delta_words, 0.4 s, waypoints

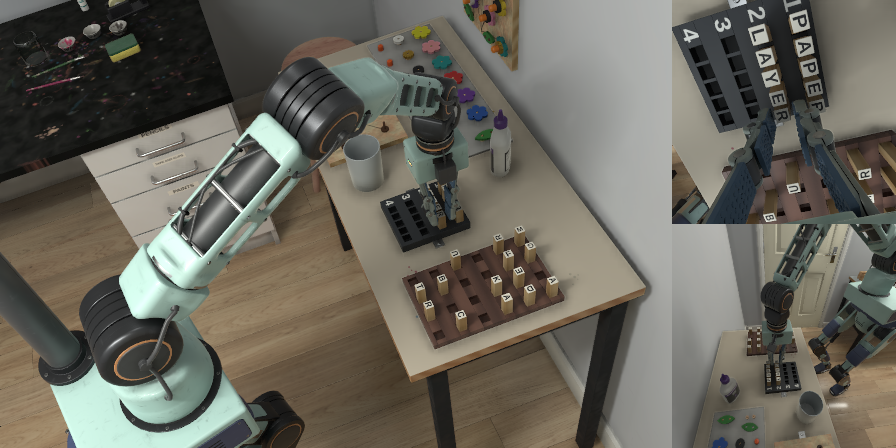R 13 1063 882, -1 100 -1, 95 1 31, 22. Base. Camera 1126, -13 76 63, 99 17 0

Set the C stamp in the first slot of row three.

R right 2 up 29 near 40 tipaway 0 B500500500
